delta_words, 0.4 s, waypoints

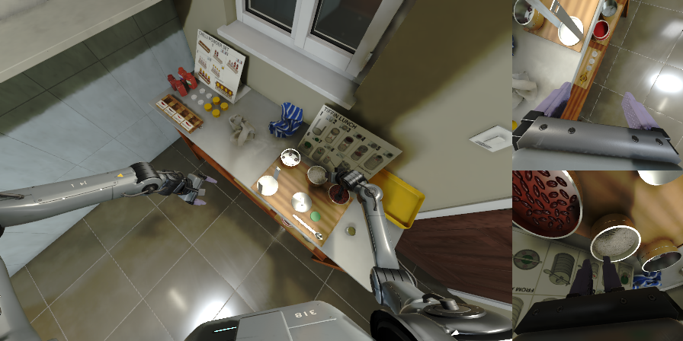R 386 834 312, 0 89 45, -100 -1 1, 22. L -212 725 196, 39 91 10, -45 28 -85, 94. Base. Camera 953, 0 93 38, 100 0 0

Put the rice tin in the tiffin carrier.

R right 12 down 48 away 18 ccw 1 L right 0 B500500500
